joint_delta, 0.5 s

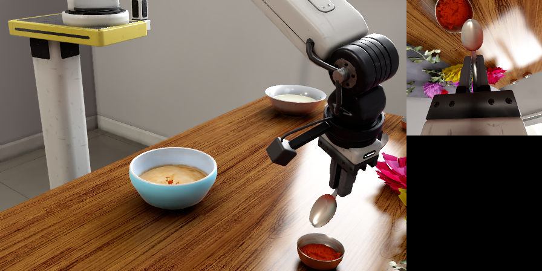R joints 21 78 44 16 70 -83, 677 -167 115, -7 31 -95, -81 53 24, 7. Camera 766 -730 404, -44 81 -38, 88 48 1

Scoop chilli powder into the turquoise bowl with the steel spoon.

R496554413496517530493
